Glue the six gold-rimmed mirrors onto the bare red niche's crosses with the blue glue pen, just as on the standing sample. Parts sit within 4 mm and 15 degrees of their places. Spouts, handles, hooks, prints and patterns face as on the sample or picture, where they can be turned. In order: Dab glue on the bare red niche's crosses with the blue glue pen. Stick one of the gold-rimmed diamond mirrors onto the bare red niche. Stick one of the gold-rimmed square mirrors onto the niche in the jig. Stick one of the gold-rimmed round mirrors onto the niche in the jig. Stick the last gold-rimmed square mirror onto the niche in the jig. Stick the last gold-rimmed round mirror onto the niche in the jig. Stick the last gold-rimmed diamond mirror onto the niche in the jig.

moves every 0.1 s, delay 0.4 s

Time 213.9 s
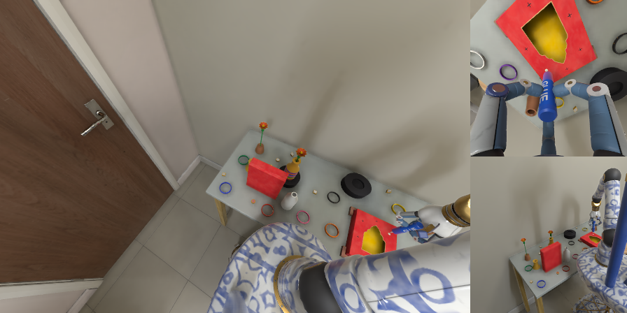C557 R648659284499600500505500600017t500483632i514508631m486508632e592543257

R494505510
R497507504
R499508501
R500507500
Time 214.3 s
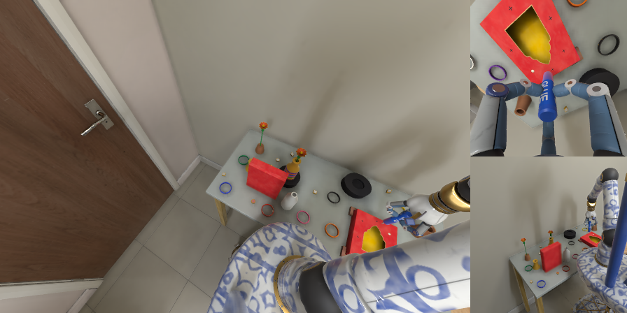C557 R643659292500600500505500600017t500483632i514508631m486508632e590543260

R500500500
R499493500
R494491500
R489492500
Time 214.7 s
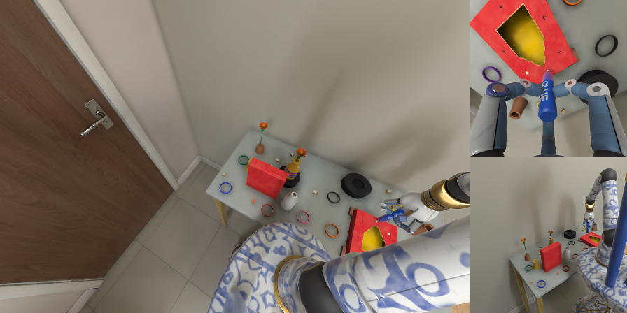C557 R642662293499600500505500600017t500483632i514508631m486508632e591544262

R481494500
R475497501
R476500501
R481502500
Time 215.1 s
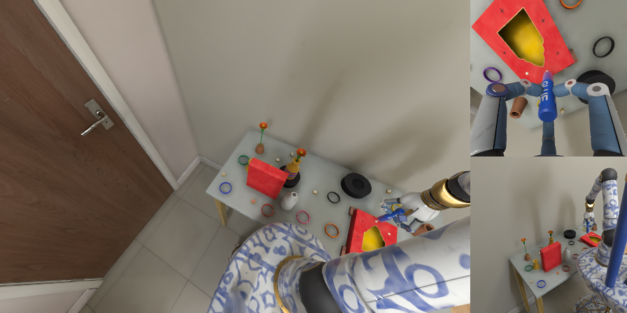C557 R640659293500600500505500600017t500483632i514508631m486508631e588542261

R488505500
R494507500
R499508501
R500506500
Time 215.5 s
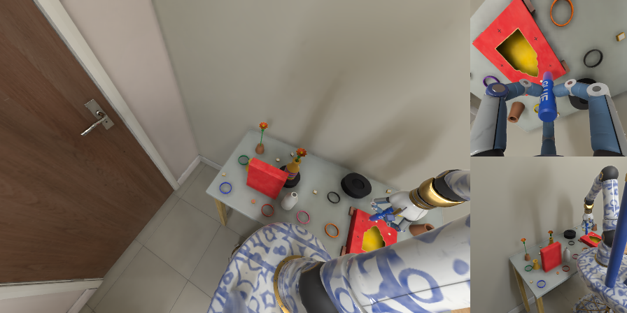C557 R630659293500600500505500600017t500483632i514508631m486508631e582539260

R500500500
R499493499
R496491494
R491491488
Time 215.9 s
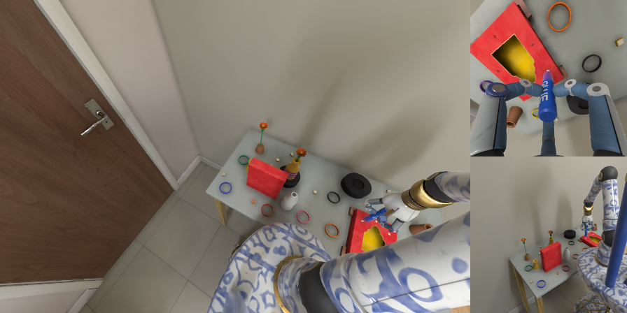C557 R628662294499600500505500600017t500483632i514508631m486508631e583539261

R485494480
R481497474
R481500474
R485502479t500507496
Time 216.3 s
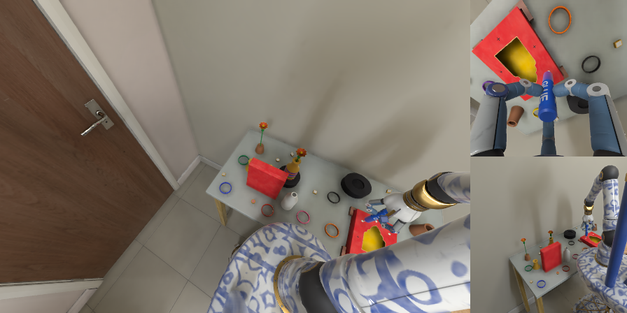C557 R626659291499600500506500600017t500483632i514508631m486508631e580537258

R491505487
R496507494
R499508499
R500507500
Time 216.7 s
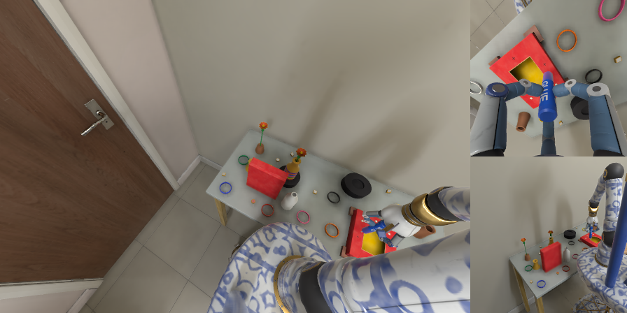C557 R619658280500600501505499600017t500482632i514508631m486508631e573534253

R500500500
R500493499
R502491493
R505492484
